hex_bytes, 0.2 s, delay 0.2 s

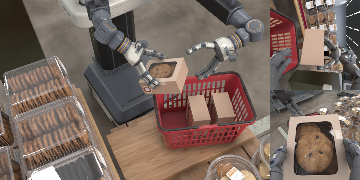R 32 867 808, 76 60 -25, -31 0 -95, 119, tips 0 -69 147, 12 66 147, -12 68 148. L 168 847 815, -89 30 -34, -35 -93 11, 109, tips 0 64 145, 12 -62 147, -12 -62 147. Camera 1256, -5 77 64, 100 7 0

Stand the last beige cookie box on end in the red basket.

8008008008008008002C78008008008008008008008008007FC7EB9007D48197F63B68008008008008267FF8008227FF
